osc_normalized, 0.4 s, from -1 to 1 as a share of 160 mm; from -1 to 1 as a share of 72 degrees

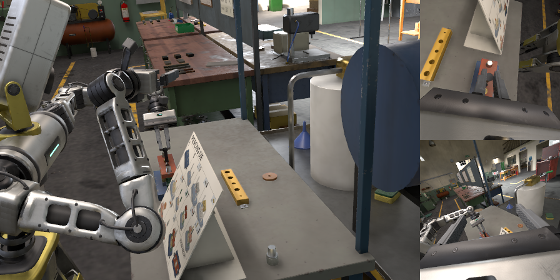R 362 86 476, 38 92 -7, 92 -38 -4, 110. L 339 391 159, 9 -66 -74, -99 -14 0, 15. Base. Camera 464 -978 703, 2 93 -37, 99 -6 -9

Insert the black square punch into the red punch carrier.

[0.000, 0.000, 0.000, 0.000, 0.000, 0.000, -1.00, 0.002, 0.002, -0.024, 0.000, 0.000, 0.000, 0.99, 0.000, 0.000, 0.000]
